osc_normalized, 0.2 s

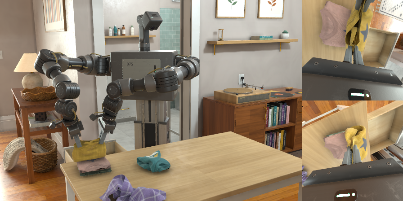R 480 -229 933, -35 7 -93, -79 -55 25, 6. L 416 -140 932, -6 -35 -93, -80 -55 26, 7. Base. Camera 1816 423 1445, -96 -21 -21, -21 98 -1

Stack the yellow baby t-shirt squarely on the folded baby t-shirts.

[0.054, 0.034, -0.053, -0.043, 0.044, -0.003, 0.92, 0.054, 0.033, -0.046, -0.030, 0.055, 0.009, 0.92, 0.000, 0.000, 0.000]
